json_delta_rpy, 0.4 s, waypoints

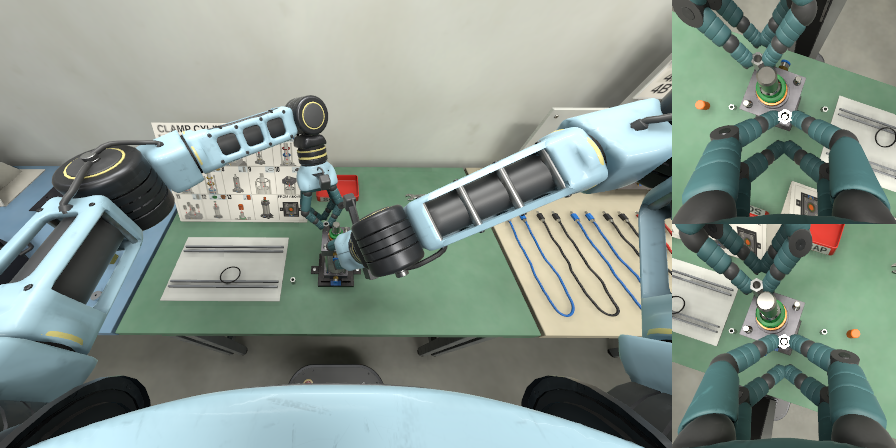R 365 -29 193, 43 14 -89, 32 -95 0, 7, tips 19 -11 129, 19 12 130, -19 6 128, -19 -5 128. L 449 28 191, -43 -13 -89, -31 95 1, 7, tips 18 12 130, 19 -11 130, -19 -5 128, -19 6 128. Base. Head 0 54. Camera 128 0 623, 58 0 -81, 0 -100 0

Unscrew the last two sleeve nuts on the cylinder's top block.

{"right": {"position": {"x": 11.3, "y": -12.2, "z": 0.7}, "rotation": {"roll": 0.0, "pitch": 0.3, "yaw": 51.8}, "grip": 0.00, "thumb": {"thumb_x": -0.5, "thumb_y": 12.0, "thumb_z": -5.0}, "index": {"index_x": 0.0, "index_y": -20.3, "index_z": -9.9}, "middle": {"middle_x": 0.0, "middle_y": -16.0, "middle_z": -8.5}, "ring": {"ring_x": 0.0, "ring_y": 15.9, "ring_z": -8.5}}, "left": {"position": {"x": -11.6, "y": 12.0, "z": 0.8}, "rotation": {"roll": -0.2, "pitch": -0.4, "yaw": 52.3}, "grip": 0.00, "thumb": {"thumb_x": 0.0, "thumb_y": -13.8, "thumb_z": -5.9}, "index": {"index_x": 0.0, "index_y": 19.9, "index_z": -9.9}, "middle": {"middle_x": 0.0, "middle_y": 15.0, "middle_z": -8.5}, "ring": {"ring_x": 0.0, "ring_y": -16.0, "ring_z": -8.5}}, "base": {"forward": 0.1, "left": -0.1, "turn_left": 0.0}}
